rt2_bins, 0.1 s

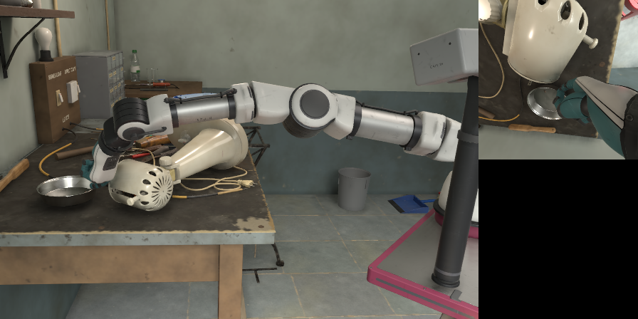R 1013 477 125, 99 7 -11, -12 4 -99, 0, tips 33 78 94, 29 110 121, 5 41 64, -10 38 59. Camera 87 989 457, 62 -73 -30, -76 -65 3

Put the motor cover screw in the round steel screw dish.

0 128 126 124 134 126 120 255 128 128 128 128 128 128 128 128 128 128 128 128
